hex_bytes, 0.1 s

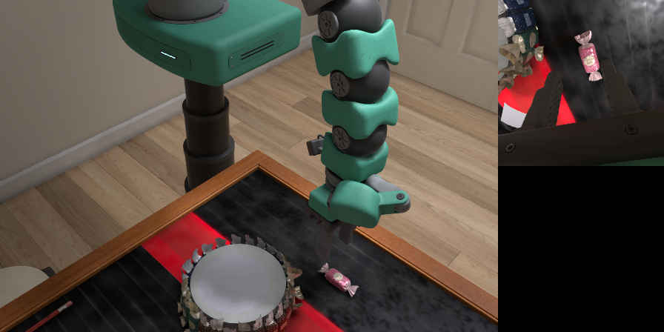R 130 590 510, -5 100 -4, 76 7 64, 42. Camera 1432, -1 65 76, 100 1 0

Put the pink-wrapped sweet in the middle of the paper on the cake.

8027F88447EC80D7FD9EF
